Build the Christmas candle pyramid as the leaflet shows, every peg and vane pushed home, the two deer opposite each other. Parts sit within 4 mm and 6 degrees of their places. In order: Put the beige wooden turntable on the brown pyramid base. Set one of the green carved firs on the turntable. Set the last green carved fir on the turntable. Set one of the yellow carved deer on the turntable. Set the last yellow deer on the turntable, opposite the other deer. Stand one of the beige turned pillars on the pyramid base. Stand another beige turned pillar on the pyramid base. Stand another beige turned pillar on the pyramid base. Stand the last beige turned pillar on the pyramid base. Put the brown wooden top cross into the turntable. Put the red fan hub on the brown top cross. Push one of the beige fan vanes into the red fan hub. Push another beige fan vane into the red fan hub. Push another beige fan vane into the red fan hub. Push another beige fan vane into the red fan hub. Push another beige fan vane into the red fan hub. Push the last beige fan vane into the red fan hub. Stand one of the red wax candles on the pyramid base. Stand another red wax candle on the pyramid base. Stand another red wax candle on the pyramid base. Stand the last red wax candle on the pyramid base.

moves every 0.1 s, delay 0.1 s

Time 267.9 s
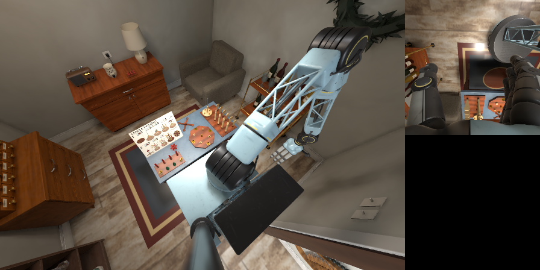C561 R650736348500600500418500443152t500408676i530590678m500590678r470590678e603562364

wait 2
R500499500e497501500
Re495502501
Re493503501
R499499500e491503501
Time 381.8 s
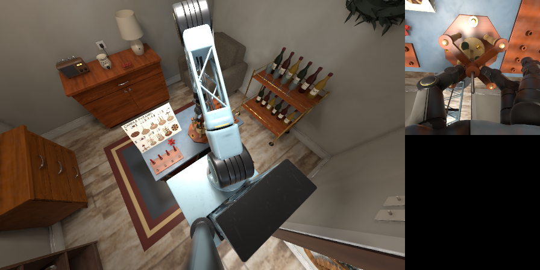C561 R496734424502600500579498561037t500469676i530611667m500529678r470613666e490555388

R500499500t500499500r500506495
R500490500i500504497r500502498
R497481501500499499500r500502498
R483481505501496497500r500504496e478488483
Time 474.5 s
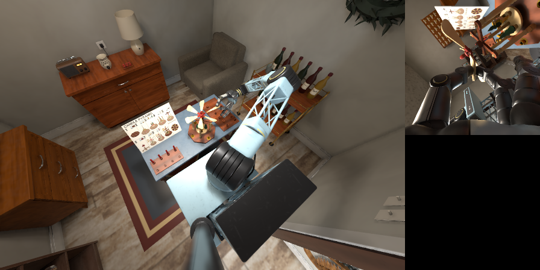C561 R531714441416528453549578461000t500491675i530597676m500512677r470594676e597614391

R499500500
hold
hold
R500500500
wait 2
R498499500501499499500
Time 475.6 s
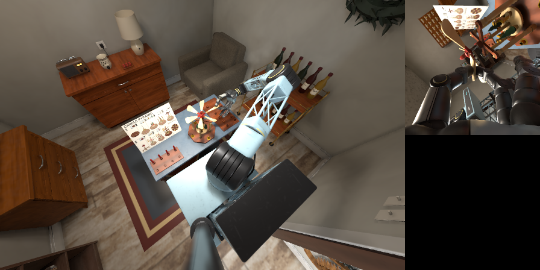C561 R529714441418531451551577463000t500491675i530597676m500512677r470594676e596613392

R495501498
R495501497
R495501497
R495501497
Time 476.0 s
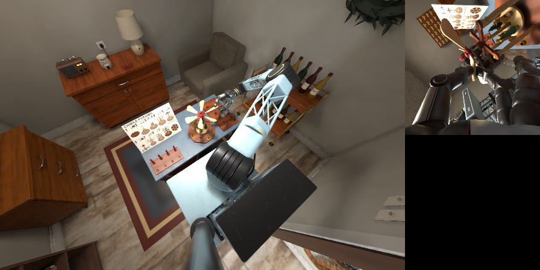C561 R527714440419531451552577463000t500491675i530597676m500512677r470594676e595612392

R495501497
R495501498
R495501498
R495501497
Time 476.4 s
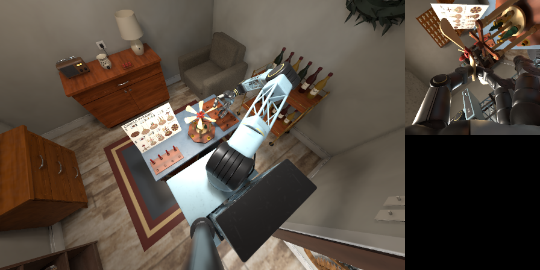C561 R525715440418531451552577463000t500491675i530597676m500512677r470594676e595611393

R495501497
R495500497e502499498
R496499498501500499500e502498499
R496499498
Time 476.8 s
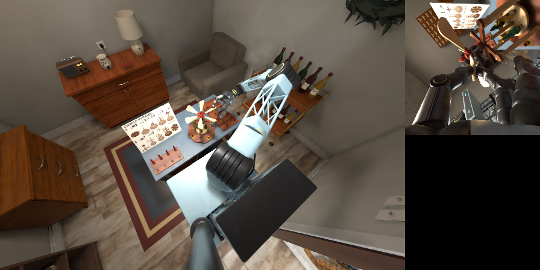C561 R523715438419531451552577463000t500491675i530597676m500512677r470594676e595611392

R497498498501500499500
hold
hold
hold
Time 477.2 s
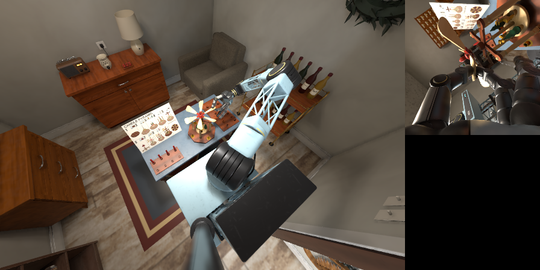C561 R522715438419533451553577464000t500491675i530597676m500512677r470594676e595609392

hold
hold
R500503500499500502500
R501505501498499504500
R501507501497499505500
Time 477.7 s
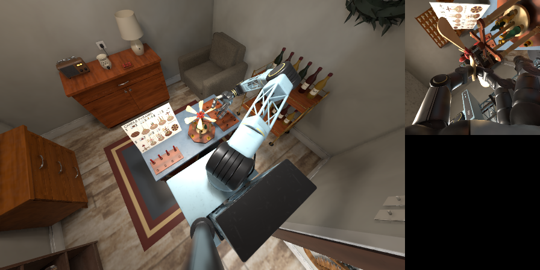C561 R522715438418531451551578463000t500491675i530597676m500512677r470594676e595610392

R501506502497499505500
R501506501497499505500
R501505501498499504500
R500504501498500503500
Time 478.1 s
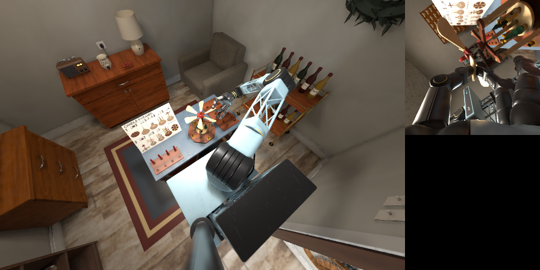C561 R523718439417523449547579461000t500491675i530597676m500512677r470594676e594619394

hold
hold
hold
hold
hold
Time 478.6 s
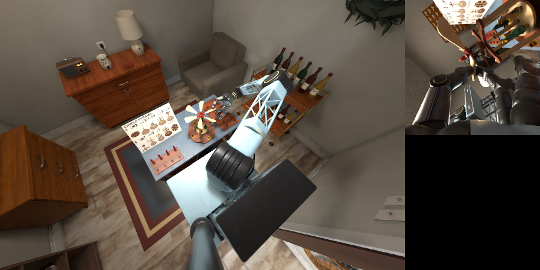C561 R523718439417521448545580460000t500491675i530597676m500512677r470594676e594622394

hold
Rt500512495m500480491
Rt500500499m500499500
Rt500499500m500501500
hold
Rt500500499m500500499
Rt500499500i500502499m500500499r500502499
Rt500495500i500504498m500503500r500504498
Rt500495500
Ri500502499
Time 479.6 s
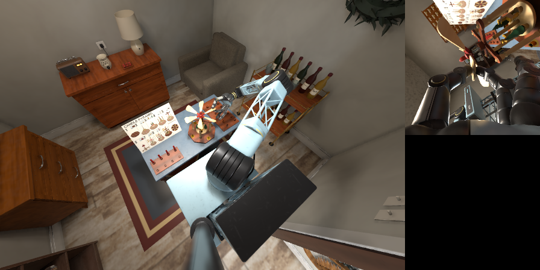C561 R523718439417521448545580460005t500487675i530599675m500515677r470596675e594622394

Rt500496500i500513492r500514493
Ri500516490r500518490
Rt500497501i500516489m500500501r500516490
Ri500514490r500515489
